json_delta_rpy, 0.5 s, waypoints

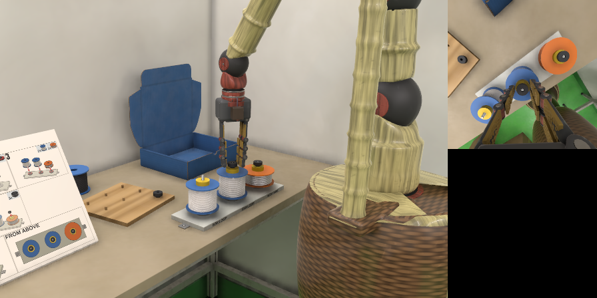R 487 40 138, -1 0 -100, -40 -92 0, 37. Base. Camera -512 947 596, 72 -63 -30, -66 -76 1

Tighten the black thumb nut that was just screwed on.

{"arm": {"position": {"x": 0.1, "y": 0.2, "z": -0.1}, "rotation": {"roll": 0.0, "pitch": -0.1, "yaw": -0.2}, "grip": 0.11}, "base": {"forward": -0.2, "left": 0.2, "turn_left": 0.0}}
